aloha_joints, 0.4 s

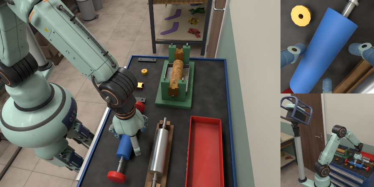R joints 25 26 108 2 42 -17, 428 -200 990, 0 0 -100, 99 -16 0, 79, tips 0 -47 147, 41 24 147, -41 24 147. Torso joints 318. Base. Camera 542 -523 1572, -13 67 -74, 99 6 -12
[0.436, 0.454, 1.885, 0.042, 0.738, -0.302, 0.55, 0.000, -0.047, 0.147, 0.041, 0.024, 0.147, -0.041, 0.024, 0.147, 0.318, 0.000, 0.000, 0.000]

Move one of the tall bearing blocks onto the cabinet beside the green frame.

[0.439, 0.365, 1.839, 0.037, 0.874, -0.297, 0.55, 0.000, -0.047, 0.147, 0.041, 0.024, 0.147, -0.041, 0.023, 0.147, 0.319, 0.000, 0.000, 0.000]
